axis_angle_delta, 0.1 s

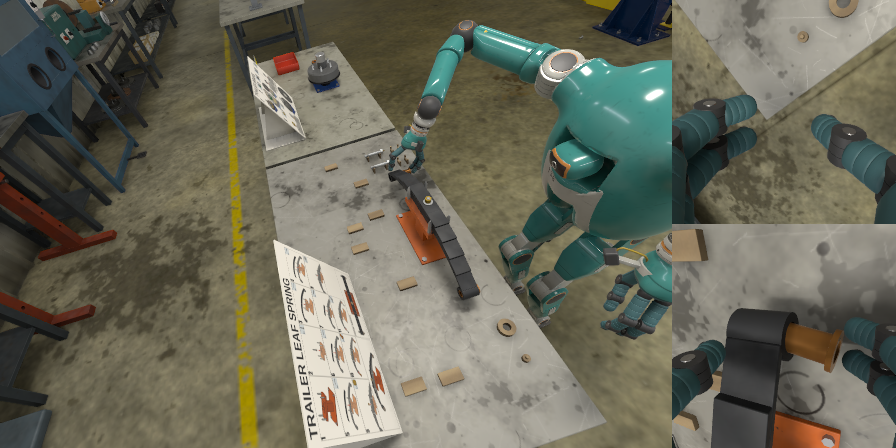R 497 -340 84, 38 -1 -92, -92 -1 -38, 76, tips 0 -47 145, 12 46 147, -12 46 147. L 387 372 254, 28 13 -95, -64 -71 -28, 35, tips 0 27 146, 12 -25 147, -12 -25 147. Base. Camera 840 476 864, -4 -64 -77, -95 26 -17

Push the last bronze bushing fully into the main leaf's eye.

right position: 0.2 0.4 0.1; rotation: 0.00 0.02 1.00 0.5; gripper: 7.6; thumb: 0.0 0.0 -0.1; index: 0.0 0.0 0.0; middle: 0.0 0.0 0.0
left position: 0.0 0.0 0.0; gripper: 3.5; thumb: 0.0 -0.1 0.0; index: 0.0 0.1 0.0; middle: 0.0 0.0 0.0
base: 0.0 0.0 0.0
